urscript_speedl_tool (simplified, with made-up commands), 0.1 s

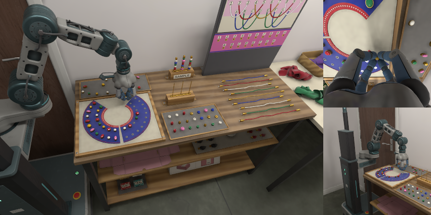R -132 724 720, -1 100 0, 51 0 86, 10, tips 0 -14 157, 14 0 158, 0 15 158, -15 0 157. Base. Camera 787, 5 74 67, 100 -7 0

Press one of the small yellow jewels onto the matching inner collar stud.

speedl(in_tool([-0.137, -0.007, 0.018, 0.00, 0.00, 0.00]), a=5)
rq_move(243)
set_thumb([0.000, 0.000, 0.000])
set_index([0.000, 0.000, 0.000])
set_middle([0.000, 0.000, 0.000])
set_ring([0.000, 0.000, 0.000])
set_base([0.000, 0.000, 0.00])
